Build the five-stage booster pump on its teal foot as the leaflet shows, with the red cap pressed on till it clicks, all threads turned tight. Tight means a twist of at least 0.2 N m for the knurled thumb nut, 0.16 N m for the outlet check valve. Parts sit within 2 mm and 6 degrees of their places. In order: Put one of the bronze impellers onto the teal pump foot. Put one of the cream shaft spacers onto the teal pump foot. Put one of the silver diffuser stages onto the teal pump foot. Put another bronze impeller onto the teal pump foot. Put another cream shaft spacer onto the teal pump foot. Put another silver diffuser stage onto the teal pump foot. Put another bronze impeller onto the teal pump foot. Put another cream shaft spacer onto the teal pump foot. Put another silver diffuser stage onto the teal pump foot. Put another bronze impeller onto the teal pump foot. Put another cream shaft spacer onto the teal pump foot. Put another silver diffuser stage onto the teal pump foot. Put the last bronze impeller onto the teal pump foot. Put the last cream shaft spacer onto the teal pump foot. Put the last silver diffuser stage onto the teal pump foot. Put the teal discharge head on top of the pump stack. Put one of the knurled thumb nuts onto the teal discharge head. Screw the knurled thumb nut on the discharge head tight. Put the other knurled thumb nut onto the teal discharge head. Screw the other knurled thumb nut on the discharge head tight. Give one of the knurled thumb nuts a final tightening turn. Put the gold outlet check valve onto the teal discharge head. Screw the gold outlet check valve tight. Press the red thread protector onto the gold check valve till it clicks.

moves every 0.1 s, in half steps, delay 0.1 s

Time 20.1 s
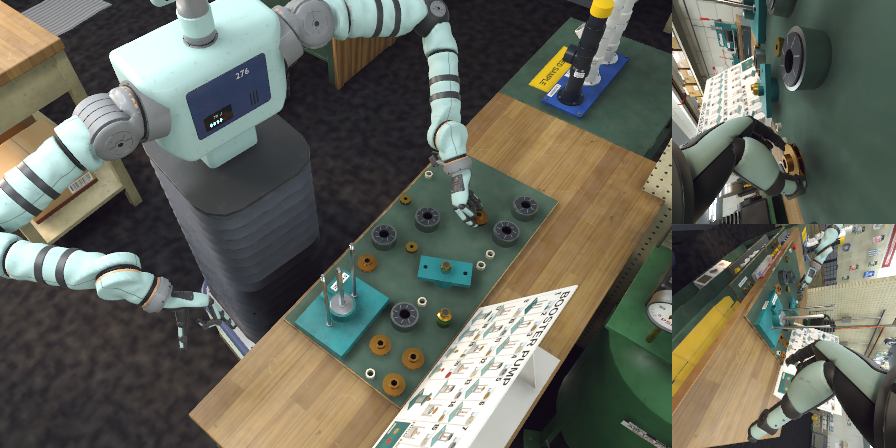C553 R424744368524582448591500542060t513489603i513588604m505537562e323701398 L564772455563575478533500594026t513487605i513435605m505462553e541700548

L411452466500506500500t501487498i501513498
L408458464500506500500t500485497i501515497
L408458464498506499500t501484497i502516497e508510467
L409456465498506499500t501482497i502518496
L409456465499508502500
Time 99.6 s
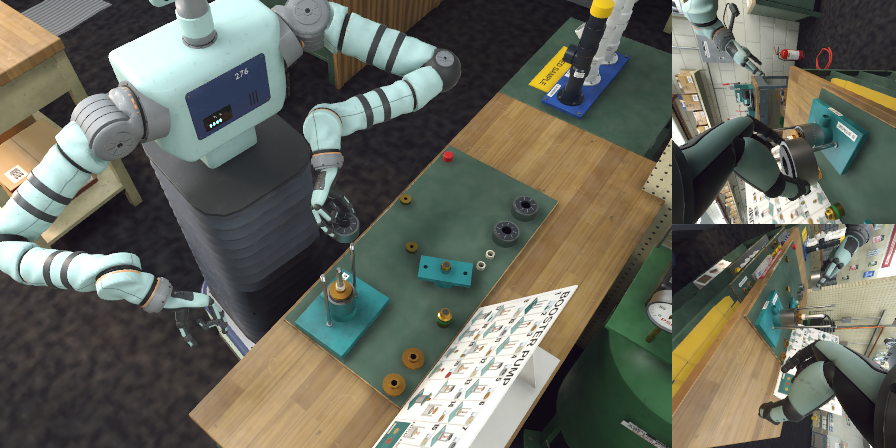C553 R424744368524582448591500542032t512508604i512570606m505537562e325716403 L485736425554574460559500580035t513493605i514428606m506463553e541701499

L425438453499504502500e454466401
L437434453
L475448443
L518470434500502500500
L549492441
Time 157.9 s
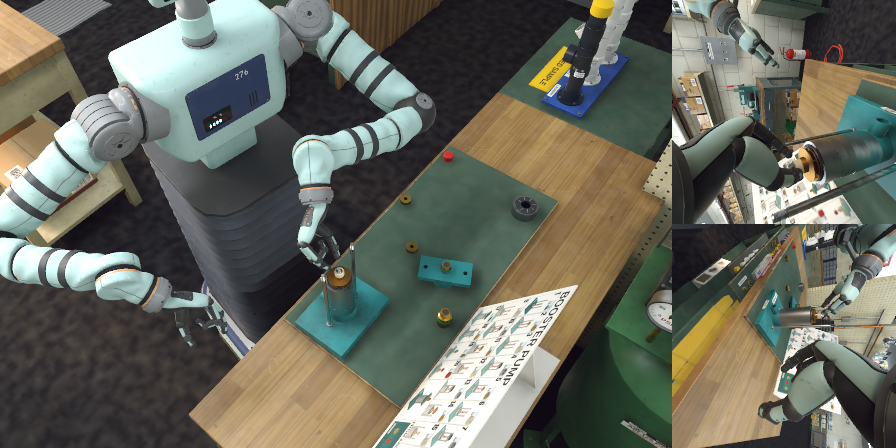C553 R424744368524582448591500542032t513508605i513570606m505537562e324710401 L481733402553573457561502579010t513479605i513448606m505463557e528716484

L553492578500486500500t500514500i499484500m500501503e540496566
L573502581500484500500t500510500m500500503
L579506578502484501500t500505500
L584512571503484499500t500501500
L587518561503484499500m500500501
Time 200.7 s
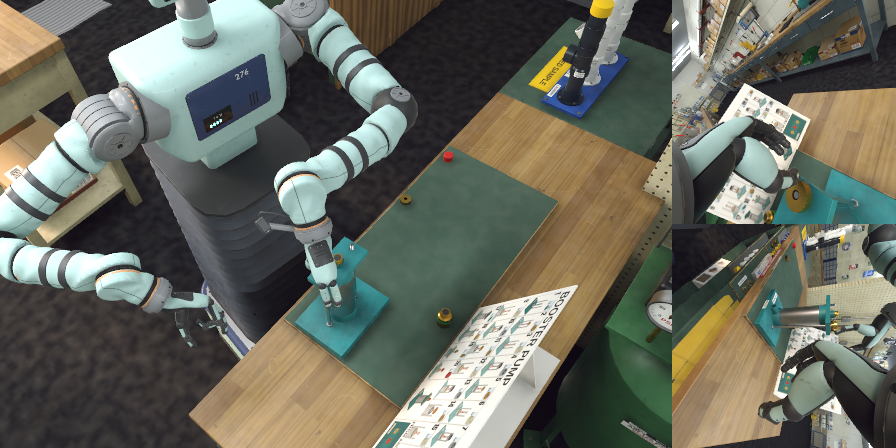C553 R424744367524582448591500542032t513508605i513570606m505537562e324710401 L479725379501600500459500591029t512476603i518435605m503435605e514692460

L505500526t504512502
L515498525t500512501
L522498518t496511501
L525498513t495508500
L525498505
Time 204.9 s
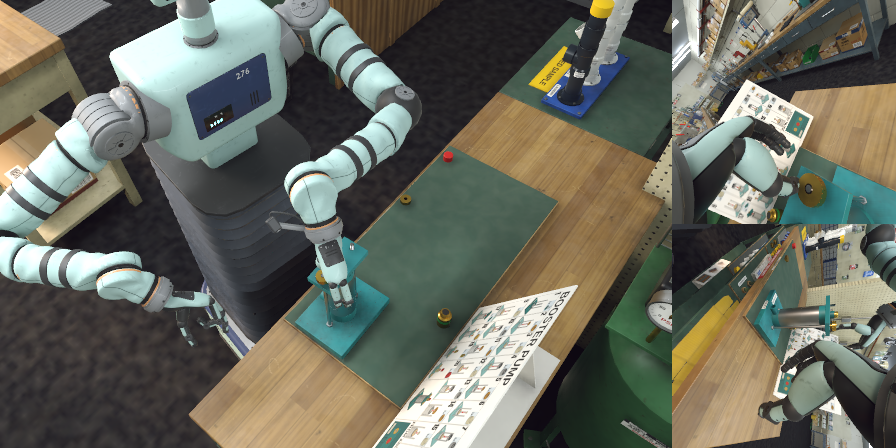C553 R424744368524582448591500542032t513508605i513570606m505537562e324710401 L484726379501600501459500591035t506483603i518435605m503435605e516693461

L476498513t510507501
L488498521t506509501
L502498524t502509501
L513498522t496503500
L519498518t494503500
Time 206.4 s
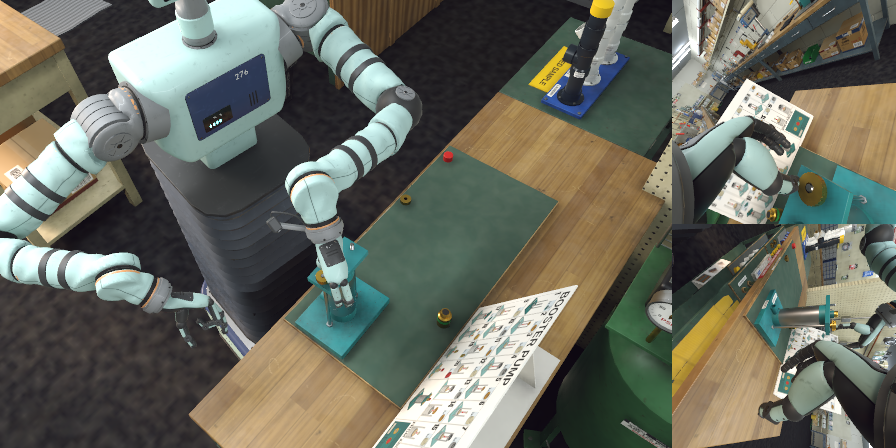C553 R424744367524582448591499542032t513508605i513570606m505537562e324710401 L485726379500600501459500591036t507484604i518435605m503435605e517693462

L474496508t509507501
L476498513t510511501
L483500520t508514501
L496498526t504515501
L511498525t499513501
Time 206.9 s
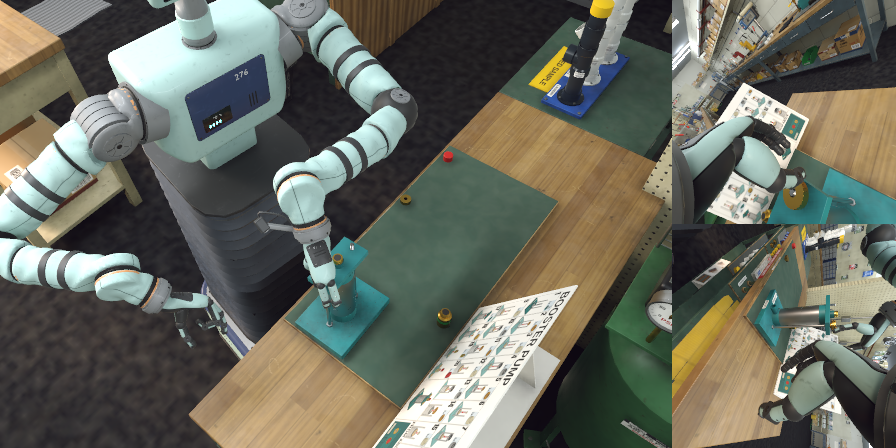C553 R424744367525582448591499542032t513508605i513570606m505537562e324710401 L479726379500600500459500591032t516480603i518435605m503435605e515693460

L517498522t497508501
L507500527t496503500
L494500534t495499500
L490498524t496494500
Lt497493500
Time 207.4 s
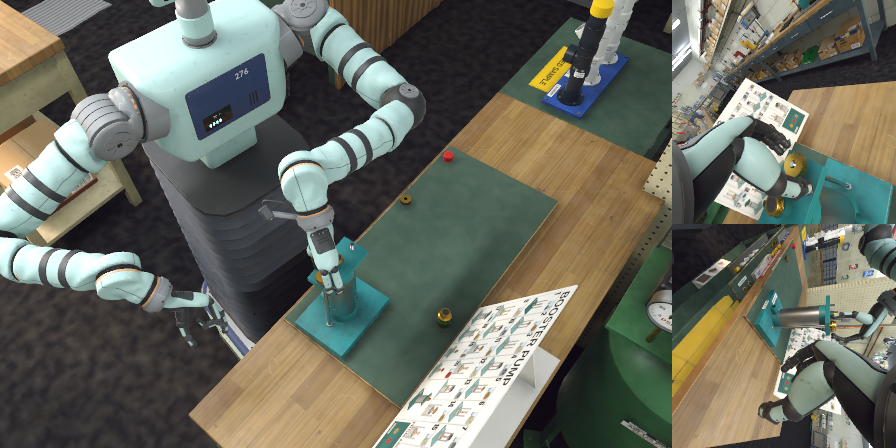C553 R424744368524582448591499542032t513508605i513570606m505537562e324710401 L480726387500600500459500591046t515494605i518435605m503435605e519694464

hold
L501496503
Lt500498500
hold
hold
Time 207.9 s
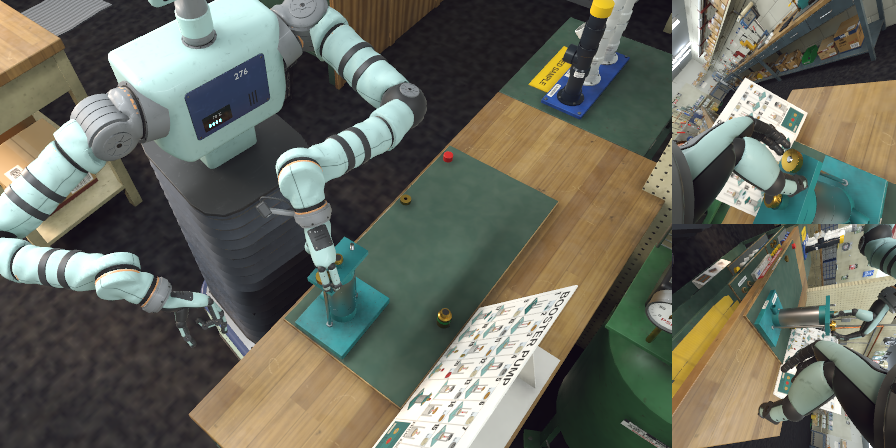C553 R424744368524582448591499542032t513508605i513570606m505537562e324710401 L479726388500600500459500591040t513488605i518435605m503435605e520693464

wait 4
L498496503
hold
hold
hold
L501480503
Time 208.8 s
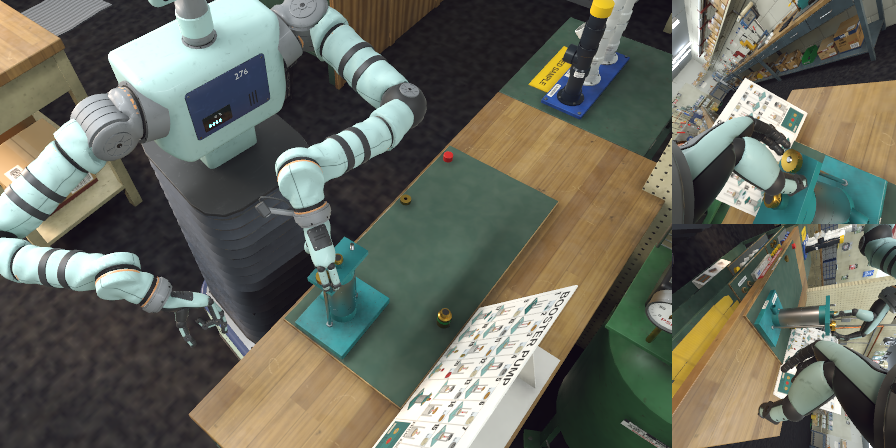C553 R424744368524582448591499542032t513508605i513570606m505537562e324710401 L479726388500600500459500591039t513487605i518435605m503435605e520693464

L501464505
L510460515500502500500
L520462528500504500500
L538474553500506500500
L554486577500510500500
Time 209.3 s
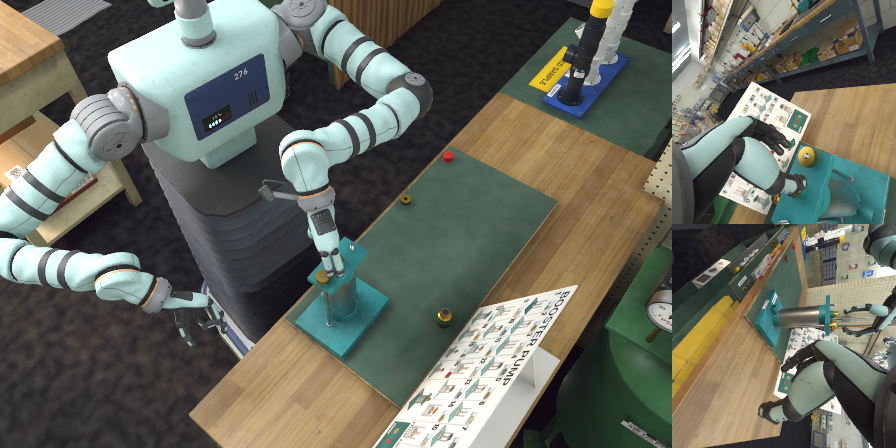C553 R424744367525582448591499542032t513508605i513570606m505537562e324710401 L482718392500600500461500592039t513487605i518435605m503435605e523689466

L561502590502512501500e563520582
L558518590502512501500e556532589
L548536587502510501500e546540590
L541550583502510501500
L540558582503512499500
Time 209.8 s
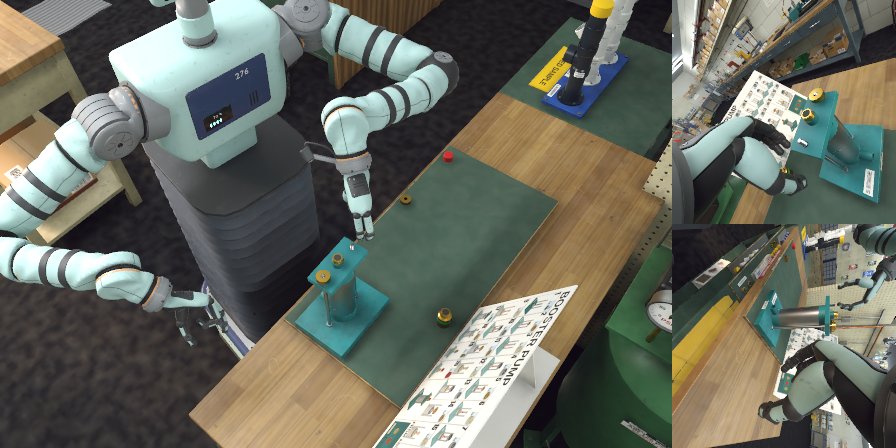C553 R424744368525582448591499542032t513508605i513570606m505537562e324710401 L497723415500600499470501595039t513487605i518435605m503435605e538695488

L538562581503512499500
L535562582502512501500
L537562583500510500500
L538562581500510500500
L536560580502512501500
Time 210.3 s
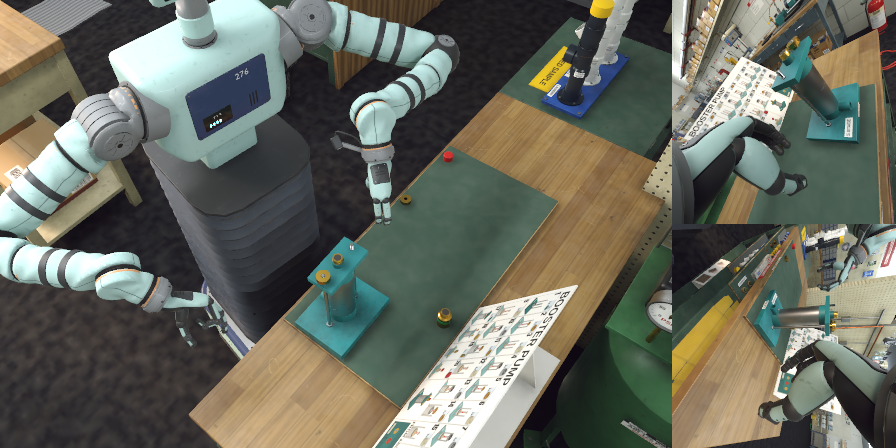C553 R424744368525582448591499542032t513508605i513570606m505537562e324710401 L507740436500600499481501598039t513487605i518435605m503435605e544706518

L535560579502512501500
L536560580500510500500
L536560580500510500500
L535560579500510500500
L536560577500510500500
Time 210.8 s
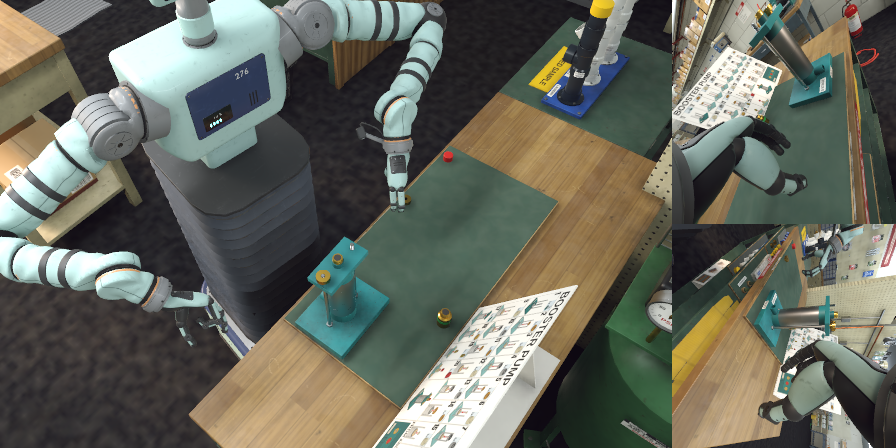C553 R424744368525582448591499542032t513508605i513570606m505537562e324710401 L517758458500600500492500600039t513487605i518435605m503435605e540705548

L535558574501510498500
L529546561501510498500
L520532545
L509516524500502500500
hold
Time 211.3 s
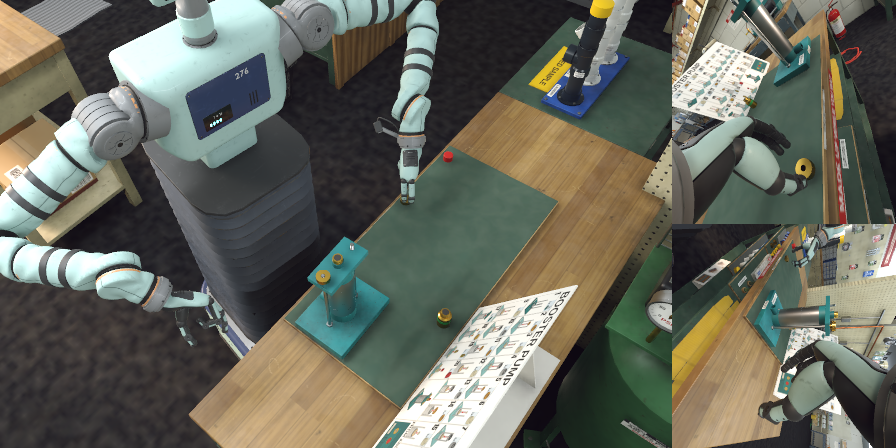C553 R424744368524582448591500542032t513508605i513570606m505537562e324710401 L525770473500600500499500600039t513487605i518435605m503435605e535697563

hold
hold
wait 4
L498498499
hold
hold
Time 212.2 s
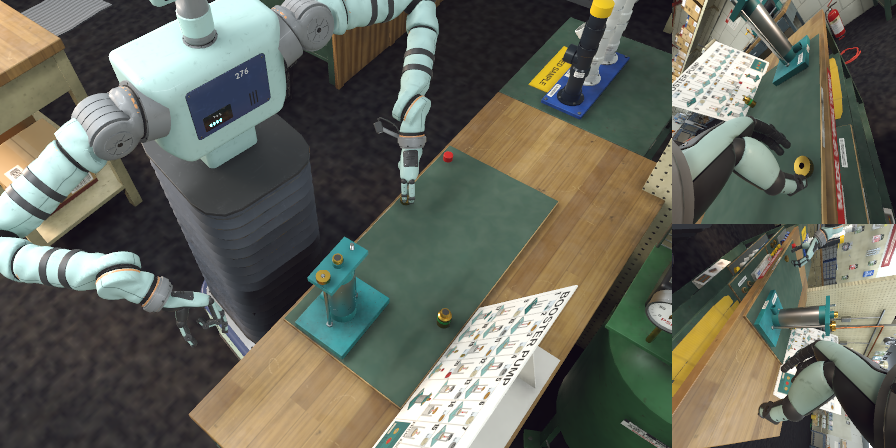C553 R424744368524582448591500542032t513508605i513570606m505537562e324710401 L525771473500600500499500600039t513487605i518435605m503435605e534696563

hold
L496512502502500501500
L496528502
L497532501
L497526501
L499514502
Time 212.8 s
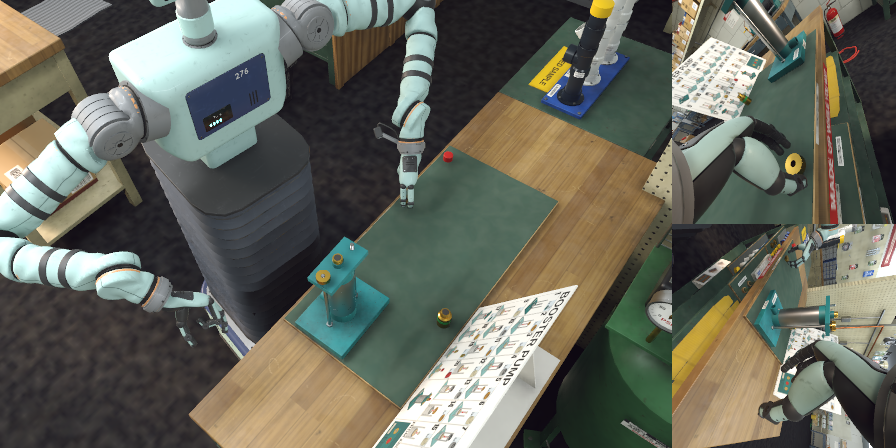C553 R424744368524582448591500542032t513508605i513570606m505537562e324710401 L525776473500600501499499600039t513487605i518435605m503435605e534701562

hold
hold
hold
Lt500495500i500505500m500505500
hold
Lt500495500i500505500m500505500
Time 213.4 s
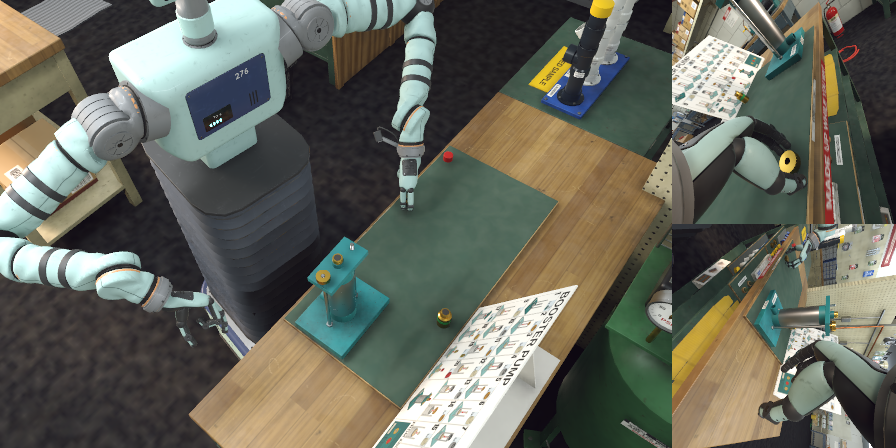C553 R424744368524582448591500542032t513508605i513570606m505537562e324710401 L525778473500600501499499600035t513485605i518437605m503437605e534703562

Lt500495500i500505500m500505500
Lt500495500i500505500m500505500
Lt500495500i500505500m500505500
Lt500495500i500505500m500505500
Lt500498499i500502499m500501499
Lt500492498i499504499m500502499
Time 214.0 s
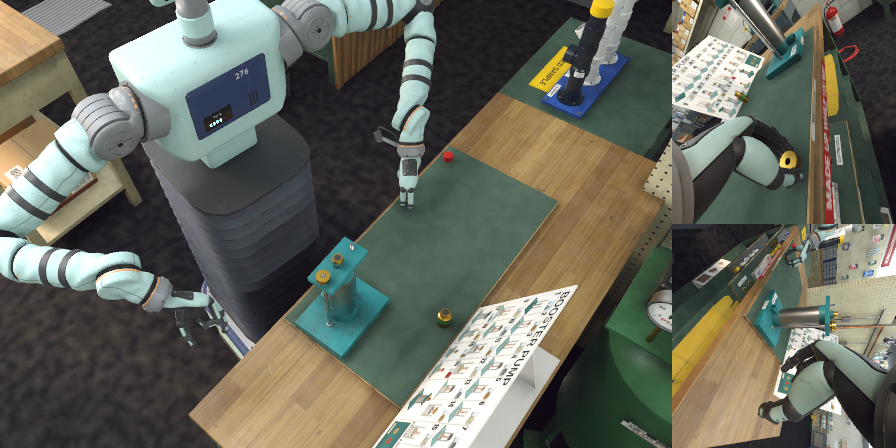C553 R424744368524582448591500542032t513508605i513570606m505537562e324710401 L525778473500600501499499600022t513479605i518444606m503444606e534703562

Lt501487496i499507497m500503498
Lt501486496i499508498m500504499
Lt501486496i500509497m500505498
L497486501
L497468501
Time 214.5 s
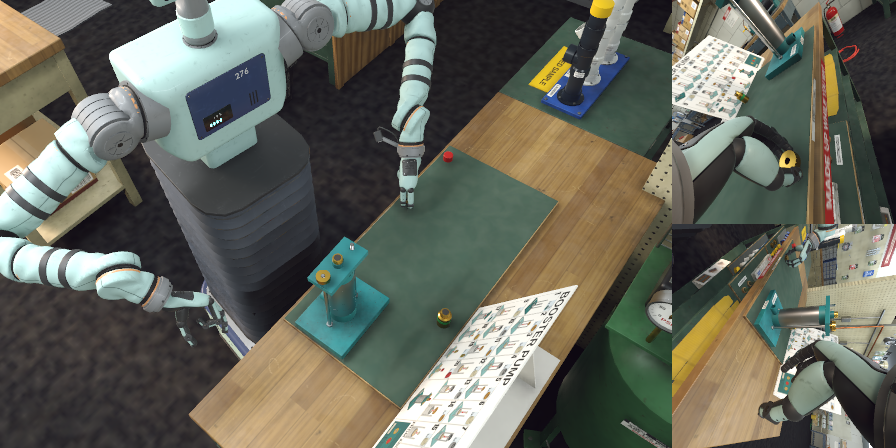C553 R424744368524582448591500542032t513508605i513570606m505537562e324710401 L525778474500600501499499600020t513477604i518444605m503444605e534703562

L493450489500496500500
L484434465499486502500
L473428444500476500500
L467428431500470500500
L463430425500466500500
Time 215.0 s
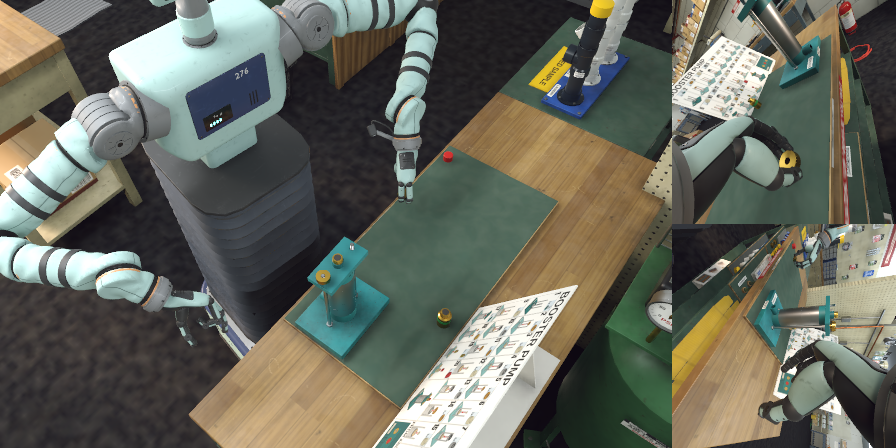C553 R424744368524582448591500542032t513508605i513570606m505537562e324710401 L521765466499600501489499599019t513477604i518445605m503445605e536702559

L462432424500466500500
L463434425500466500500
L464434423500466500500
L463432425501466498500
L463432425499466497500
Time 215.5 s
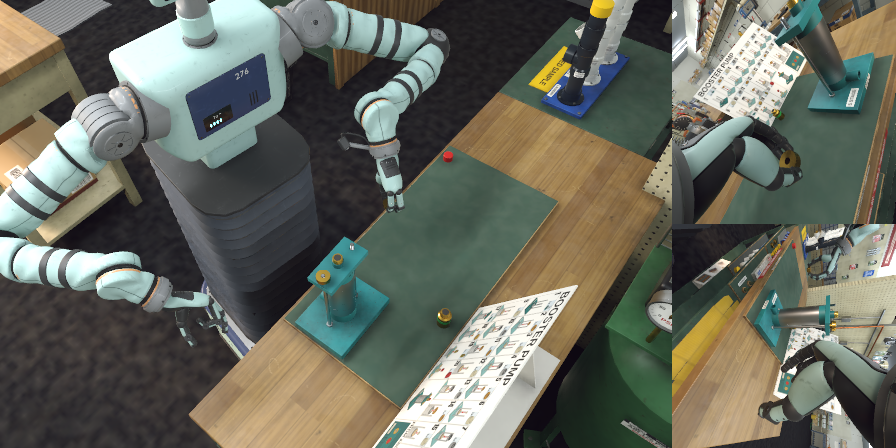C553 R424744368524582448591500542032t513508605i513570606m505537562e324710401 L512747445498600501458499591019t513477604i518445605m503445605e541713530

L463432425498466499500
L463432425500466500500
L463432425500466500500
L463432425500466500500
L466436428500466500500
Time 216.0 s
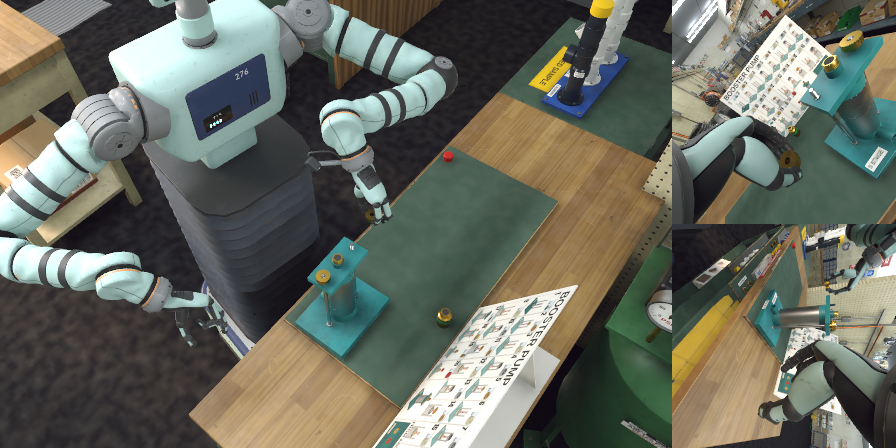C553 R424744368524582448591500542032t513508605i513570606m505537562e324710401 L501729423499600501432499573019t513477604i518445605m503445605e539700492

L467444434498470499500
L471462443498478499500e458434438
L477484456e466470456
L486498473e479500476
hold
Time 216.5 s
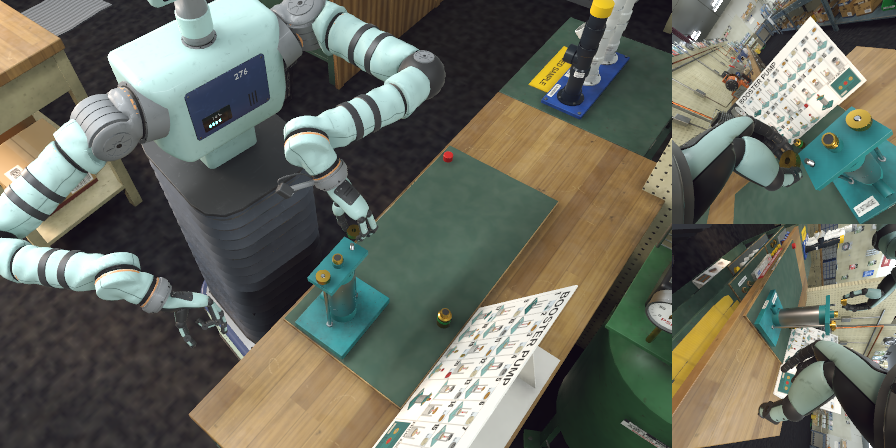C553 R423744367524582448591499542032t513508605i513570606m505537562e324710401 L493718406500600501417499556019t513477604i518445605m503445605e528681471

hold
hold
hold
hold
hold
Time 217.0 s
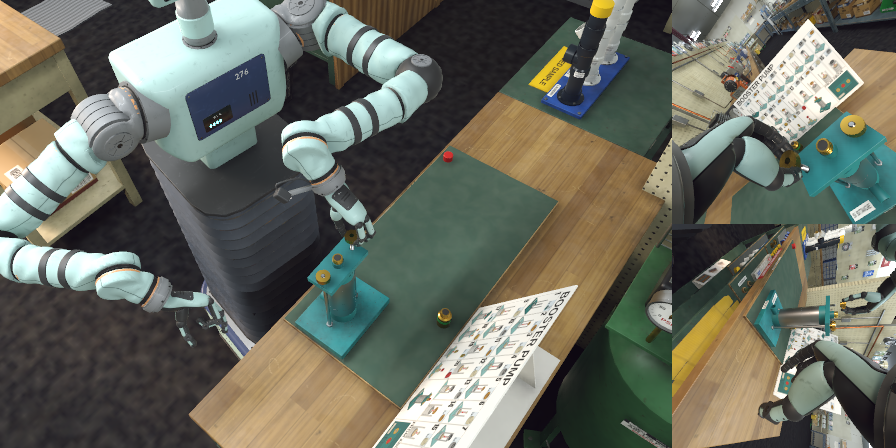C553 R424744368524582448591499542032t513508605i513570606m505537562e324710401 L492719404499600501417499556019t513477604i518445605m503445605e527681470

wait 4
L502496504
hold
hold
hold
L500504504
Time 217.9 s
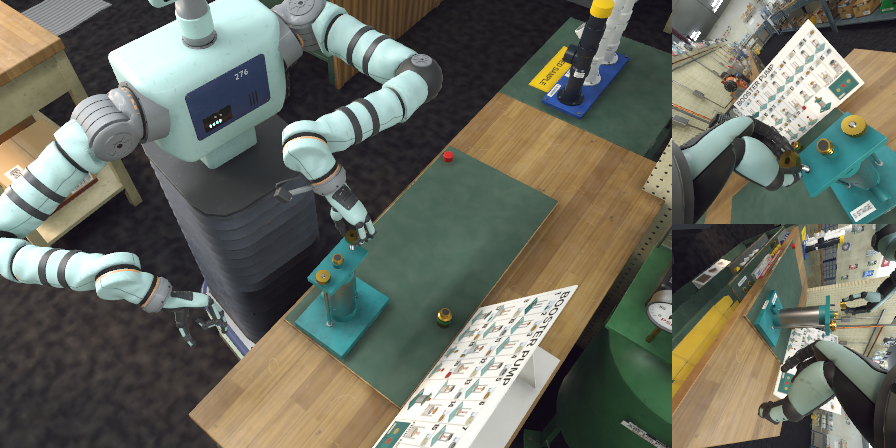C553 R424744368524582448591499542032t513508605i513570606m505537562e324710401 L493719404499600501417499556019t513477604i518445605m503445605e527681470

L499510506498498499500
L500512504
L501510503
L501510503
L500510504
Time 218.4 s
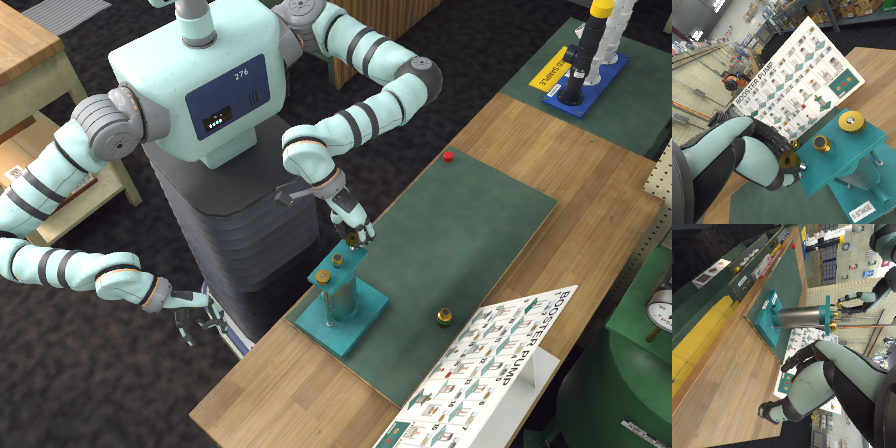C553 R424744368524582448591499542032t513508605i513570606m505537562e324710401 L493722405500600500417500555019t513477604i518445605m503445605e527683470

L498512503
L499514502500502500500
L501508503500516500500
L501500505500530500500
L501498505499536502500e512548523
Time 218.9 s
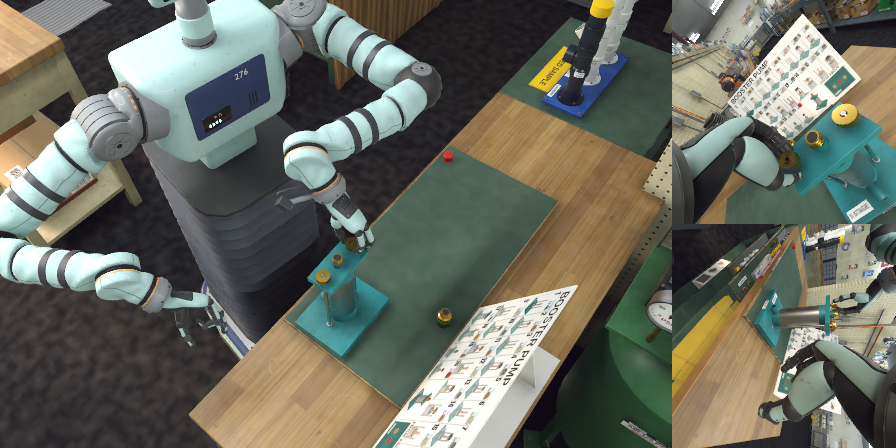C553 R424744368524582448591499542032t513508605i513570606m505537562e324710401 L492725404500600500420500559019t513477604i518445605m503445604e527687471

L501498503499536502500
L500498504498538499500
L500498504498538499500
L500498504500536500500
L501498505500534500500
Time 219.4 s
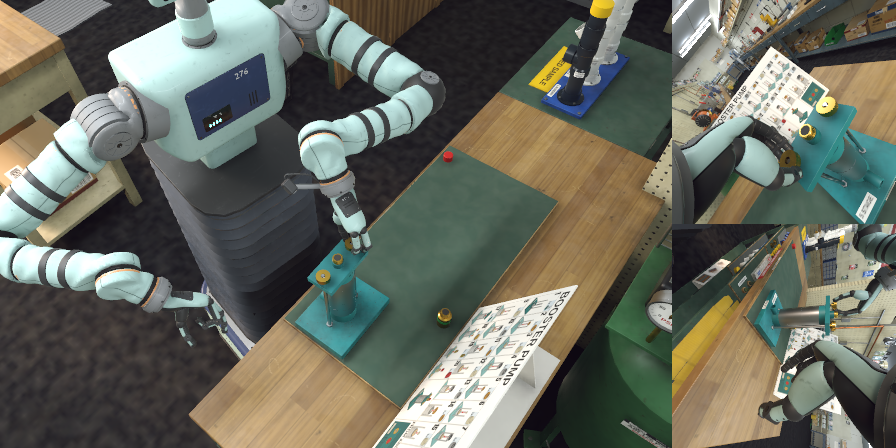C553 R424744368524582448591499542032t513508605i513570606m505537562e324710401 L492725405500600500442500581019t513477604i518444605m503445604e531697477

L500498504500522500500
hold
hold
Li499510497m501504499
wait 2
Lt500493499i499505499m500502500
Lt500501500i501500500m499500500
Li500499500m500499500
Lt500502500i500499500m500498500
Lt500502500i500498500m500498500
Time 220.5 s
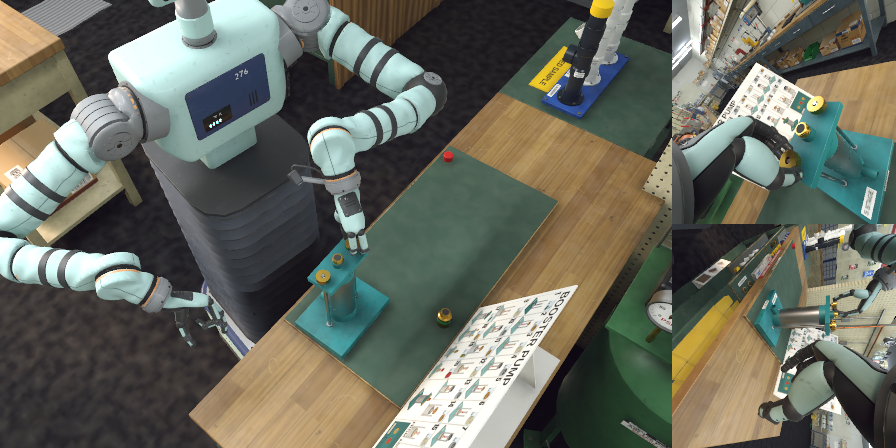C553 R424744368524582448591499542032t513508605i513570606m505537562e324710401 L492725405500600500459500591023t514478604i518443605m503444605e532700480

L501498503t500503500i500497500m500497500
Lt500507500i500492500m500493500
Lt499507500i500494500m500493500
hold
Li499499500
hold
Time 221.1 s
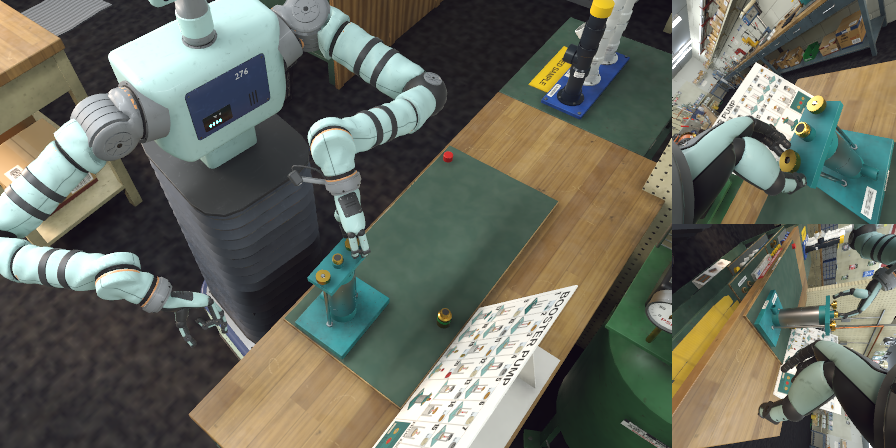C553 R424744368524582448591499542032t513508605i513570606m505537562e324710401 L492725405500600500459500591038t513486604i518435605m503436605e532700480

hold
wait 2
L505496496
L513494482
L518494481
L521496492
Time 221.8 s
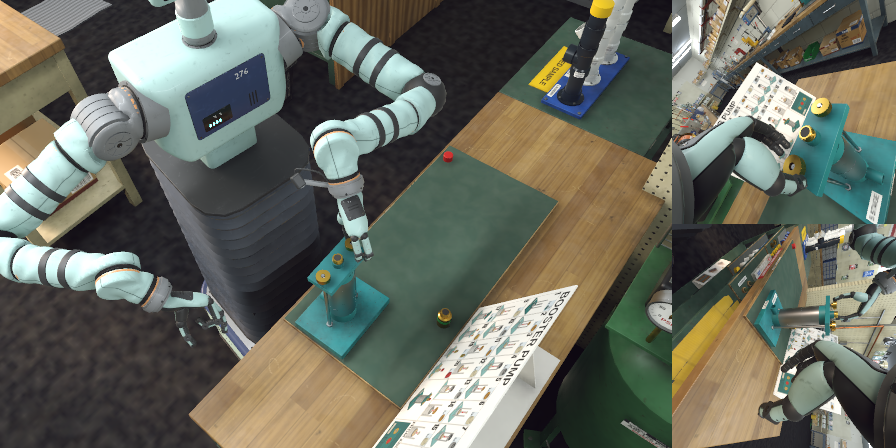C553 R424744368524582448591499542032t513508605i513570606m505537562e324710401 L494725402500600501459499591041t513489605i517435605m503435605e531700479

L524496498t500495500
L524498495t499492500
L516498489t499490499
L507498484t500489499e492508490
L496498484t501489499
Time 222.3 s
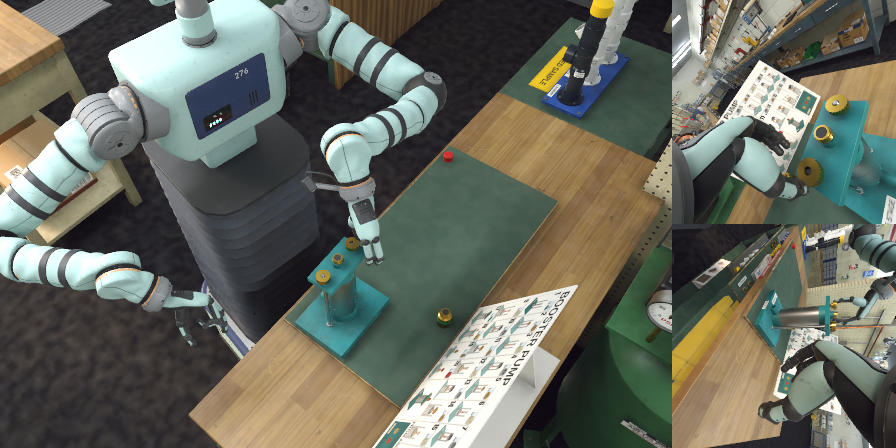C553 R424744368524582448591500542032t513508605i513570606m505537562e324710401 L499725400500600501459499591043t510491604i517435605m503435605e532700480

L486498485t503490500
L477496488t505493500
L474496494t507496500
L473498502t508502501
L476498509t508506502
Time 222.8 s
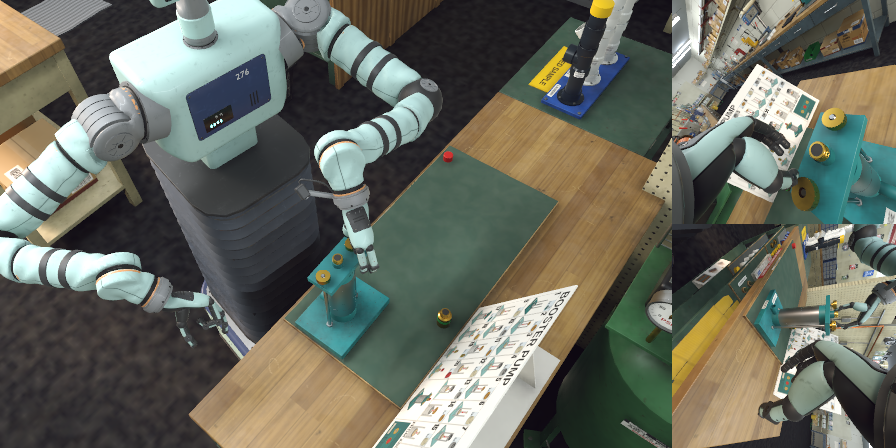C553 R424744368524582448591500542032t513508605i513570606m505537562e324710401 L496725396500600501459499591029t509476603i517435605m503435605e529701476

L485498517t506510502
L496498523t503511501
L505498524t500510501
L513498522t497509500
L520498517t495508500
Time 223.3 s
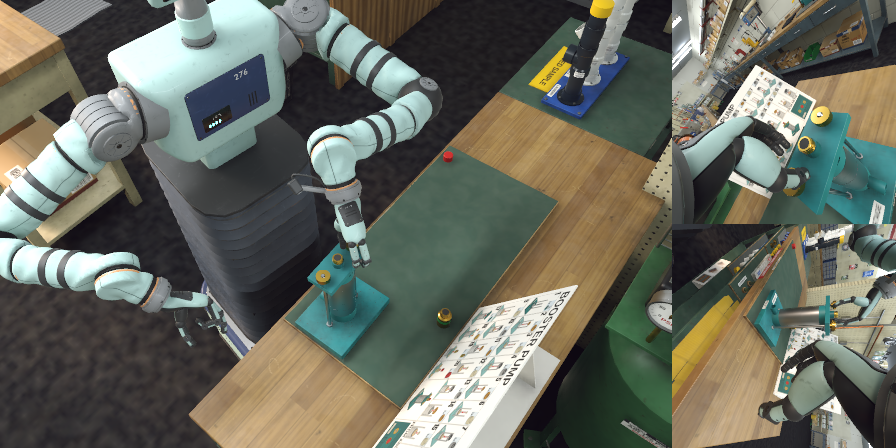C553 R423744368525582448591499542032t513508605i513570606m505537562e324710401 L493725400500600500459500591037t521484604i517435605m503435605e529701477

L526498511t493506500
L527498505t490501500
L524498498t492497500
L516498489t491492500
L507498484t494491500
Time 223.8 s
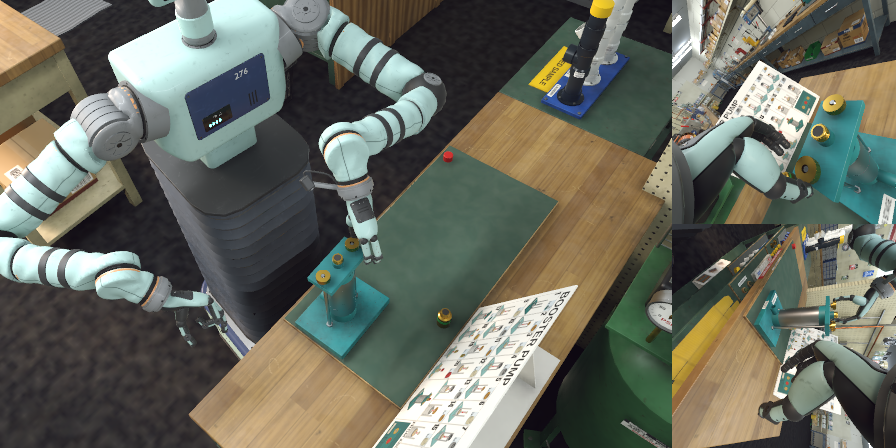C553 R424744368524582448591499542032t513508605i513570606m505537562e324710401 L498725401500600500459500591048t514496604i517435605m503435605e532701480

L496498484t497489500
L486496485t501490500
L478496489t504493500
L475496495t507495500
L474496501t510498501
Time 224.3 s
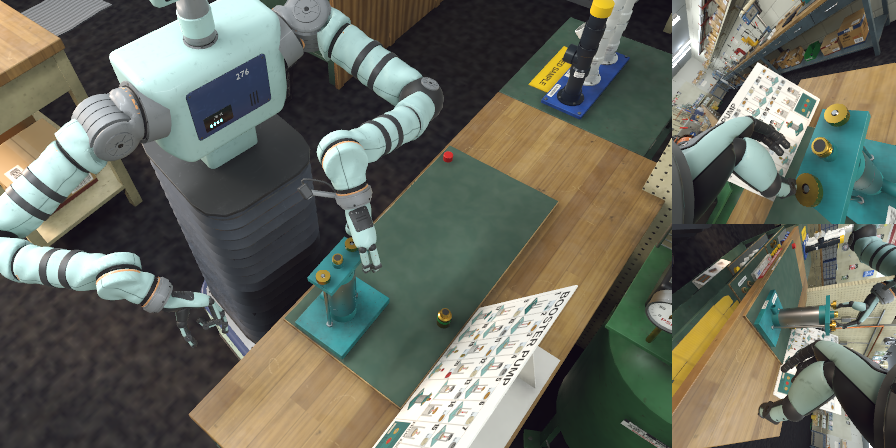C553 R424744368524582448591500542032t513508605i513570606m505537562e324710401 L497725397500600501459499591036t502484603i517435605m503435605e530701477

L472496509t511502501
L479498515t511508502
L491500523t510513502
L504500525t506515502
L513500524t501515502
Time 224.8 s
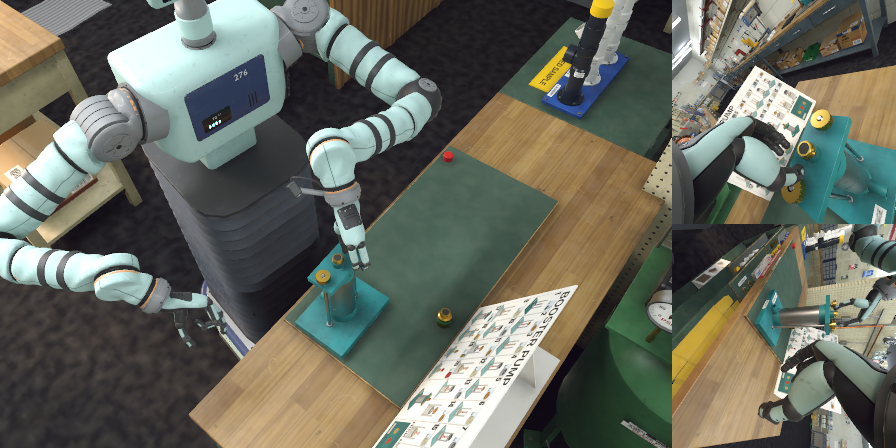C553 R423744367525582448591499542032t513508605i513570606m505537562e324710401 L492725398500600500459500591031t519479603i517435605m503435605e529700476

L523498521t497512501
L527498514t494509500
L526498504t492504500
L523498497t491498500
L515498490t493494500
